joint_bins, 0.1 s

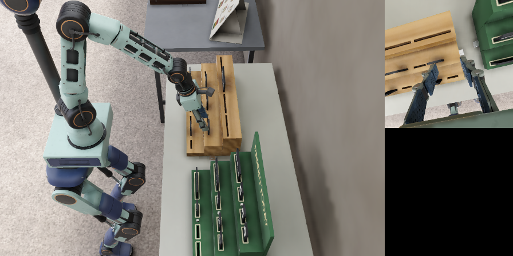R joints -34 8 -30 124 6 30 -1, 487 36 202, 33 0 -94, 1 -100 0, 53. Torso joints 343. Base. Camera 447 -860 1310, 0 61 -79, 100 -1 -1

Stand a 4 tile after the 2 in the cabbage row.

119 131 130 124 123 129 144 98 128 128 128 128
